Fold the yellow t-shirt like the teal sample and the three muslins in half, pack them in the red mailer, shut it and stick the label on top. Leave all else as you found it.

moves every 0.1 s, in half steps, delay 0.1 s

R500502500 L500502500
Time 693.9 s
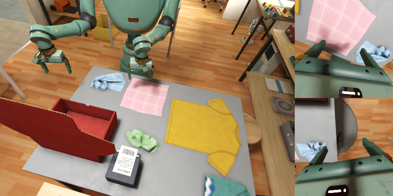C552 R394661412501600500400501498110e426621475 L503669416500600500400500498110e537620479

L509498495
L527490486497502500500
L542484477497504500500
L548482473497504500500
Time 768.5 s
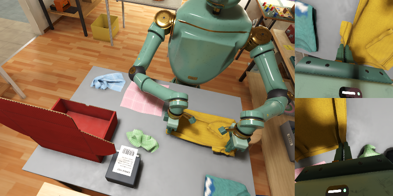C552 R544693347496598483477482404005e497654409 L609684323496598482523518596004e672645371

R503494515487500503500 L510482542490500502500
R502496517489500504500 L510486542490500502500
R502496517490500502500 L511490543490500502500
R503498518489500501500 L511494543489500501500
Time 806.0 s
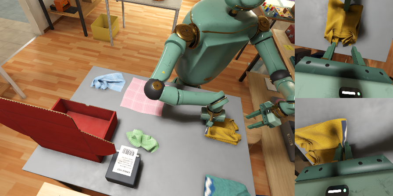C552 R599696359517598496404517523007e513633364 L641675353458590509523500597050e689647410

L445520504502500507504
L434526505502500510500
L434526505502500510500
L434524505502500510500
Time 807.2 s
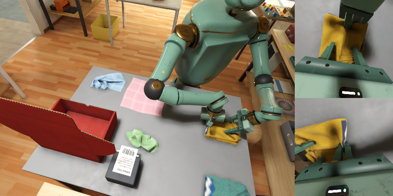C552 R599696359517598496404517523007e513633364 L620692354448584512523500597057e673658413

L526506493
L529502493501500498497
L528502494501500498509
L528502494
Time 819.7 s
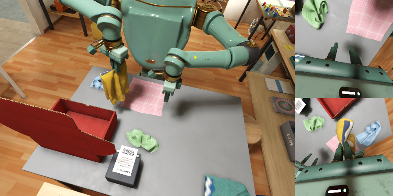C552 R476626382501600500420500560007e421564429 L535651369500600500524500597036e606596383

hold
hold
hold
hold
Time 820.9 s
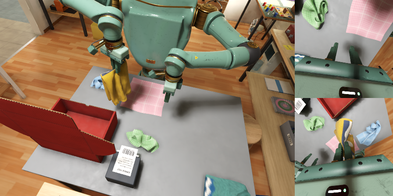C552 R477625382500600500420500560007e421564429 L535651369500600500524500597036e606596383

hold
hold
hold
hold
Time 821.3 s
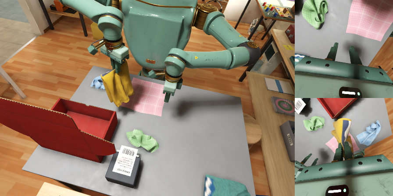C552 R477625382500600500420500560007e421564429 L535651369500600500524500597036e606596383

hold
hold
hold
hold
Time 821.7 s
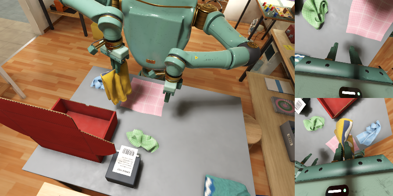C552 R477625382500600500420500560007e421564429 L535651369500600500524500597036e606596383

hold
hold
hold
hold
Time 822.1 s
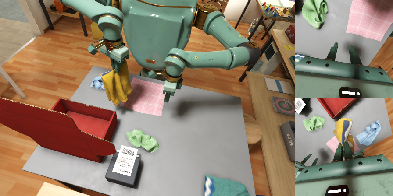C552 R477625382500600500420500560007e421564429 L535651369500600500524500597036e606596383

hold
hold
hold
hold
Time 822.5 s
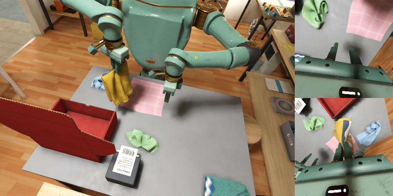C552 R477625382500600500420500560007e421564429 L535651369500600500524500597036e606596383

hold
hold
hold
hold
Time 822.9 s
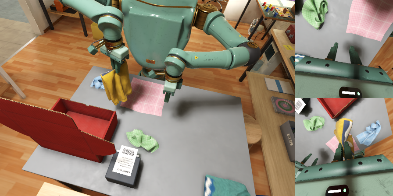C552 R477625382500600500420500560007e421564429 L535651369500600500524500597036e606596383

hold
hold
hold
hold
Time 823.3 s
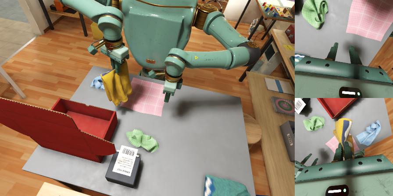C552 R477625382500600500420500560007e421564429 L535651369500600500524500597036e606596383

hold
hold
hold
hold
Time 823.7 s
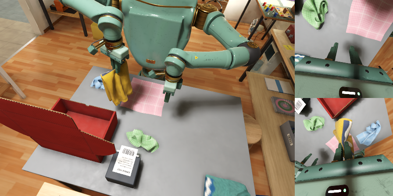C552 R477625382500600500420500560007e421564429 L535651369500600500524500597036e606596383

hold
hold
hold
hold
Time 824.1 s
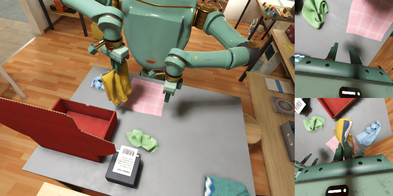C552 R477625382500600500420500560007e421564429 L535651369500600500524500597036e606596383

hold
hold
hold
hold
R470498499500496500500
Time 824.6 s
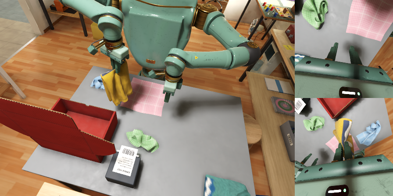C552 R477625382500600500420500560007e421564429 L535651369500600500524500597036e606596383

R440494495500490500500
R425492493500488500500
R427490492500488500500
R428490493499488502500
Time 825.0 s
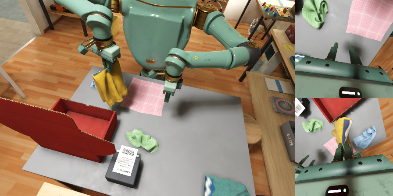C552 R464624381501600500416501554007e413566434 L535651369500600500524500597036e606596383

R430492494500488503500
R428492493502488501500
R428492493500486500500
R428492493499488502500
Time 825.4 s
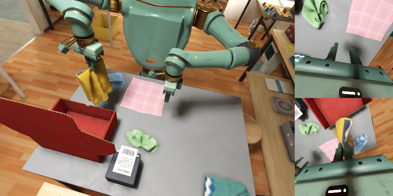C552 R449622379501600500411500546007e407569439 L535651369500600500524500597036e606596383

R430492491499488502500
R437496479502486501500
R444500464502486501500
R449502458499486502500
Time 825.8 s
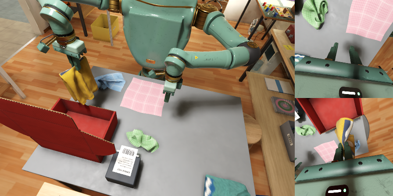C552 R434620375501600500407500536007e405572441 L535651369500600500524500597036e606596383

R449502458499484502500
R448502460499484502500
R451502459499486502500
R465502461499492502500
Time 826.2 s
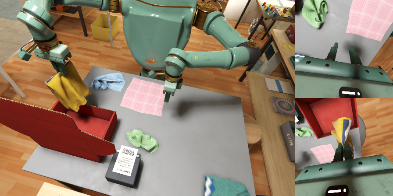C552 R423620366500600500403500526007e407575436 L535651369500600500524500597036e606596383

R478502464
R485502467
R485504467
R485502465
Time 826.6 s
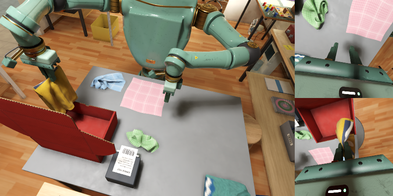C552 R417620358500600500403500523007e413577429 L535651369500600500524500597036e606596383

R485502465500500500500
R487502466
R487506471
R491514482
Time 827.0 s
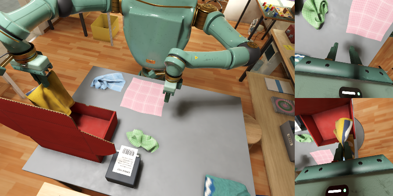C552 R414620351501600500403501523007e424579421 L535651369500600500524500597036e606596383

R495520493
R496524499
R497524500
R497524500
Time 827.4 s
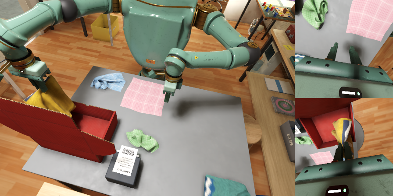C552 R412625349500600500403500524007e424582420 L535651369500600500524500597036e606596383

R497524500
R496532502
R497540503
R497544503
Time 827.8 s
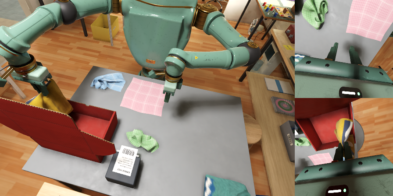C552 R411631349500600500403500524007e422585421 L535651369500600500524500597036e606596383

R499544502
R499544502
R499544502
R496544502
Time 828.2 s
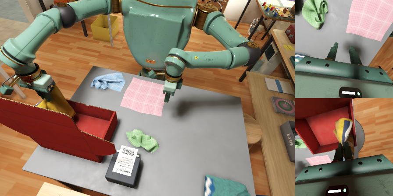C552 R411640349500600500403500523007e420590421 L535651369500600500524500597036e606596383

R499540502
R499524502
hold
hold
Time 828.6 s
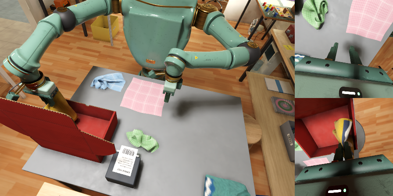C552 R410647349500600500403500523007e420593421 L535651369500600500524500597036e606596383

hold
R502502501
hold
hold
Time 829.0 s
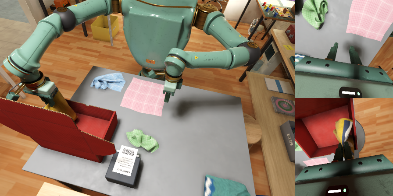C552 R411647349500600500403500523007e420593421 L535651369500600500524500597036e606596383

hold
R499500502500498500500
hold
hold
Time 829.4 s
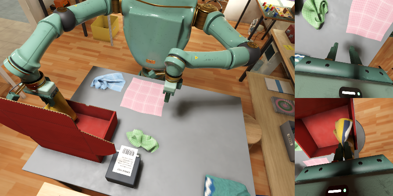C552 R410647349500600500403500523007e420593421 L535651369500600500524500597036e606596383

hold
hold
hold
hold
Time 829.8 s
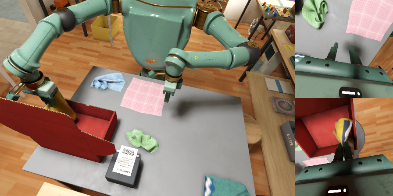C552 R410647349500600500403500523007e420593421 L535651369500600500524500597036e606596383

hold
hold
hold
hold
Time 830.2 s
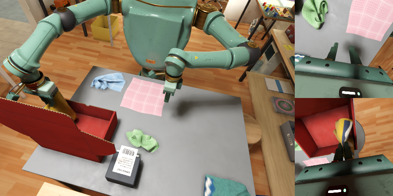C552 R410647349500600500403500523007e420593421 L535651369500600500524500597036e606596383

hold
hold
hold
R500502500500500503500
R496504502503500513500
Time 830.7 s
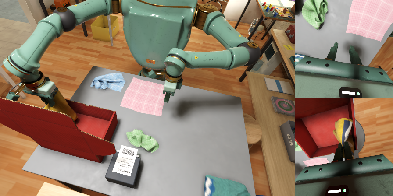C552 R410647349500600500403500523007e420593421 L535651369500600500524500597036e606596383

R493504502505500522500
R492504501507500529500
R490504502506500531500
R490504502506500531500e518484491
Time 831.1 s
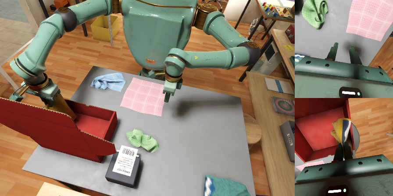C552 R409648349483598504404482523007e422592420 L535651369500600500524500597036e606596383

R490502502507500529500e524488486
R490500502507500529500
R490504502506500528500
R493502502503500518500
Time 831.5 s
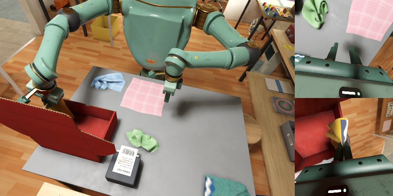C552 R406648350462592509410461521007e427591417 L535651369500600500524500597036e606596383

R499502502502500507500
hold
hold
hold
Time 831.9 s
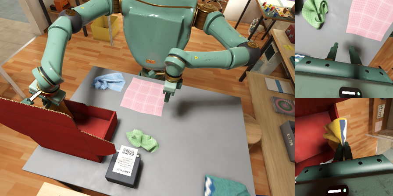C552 R406648350457590510413456521007e428592416 L535651369500600500524500597036e606596383

hold
hold
hold
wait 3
R522506495502500504500
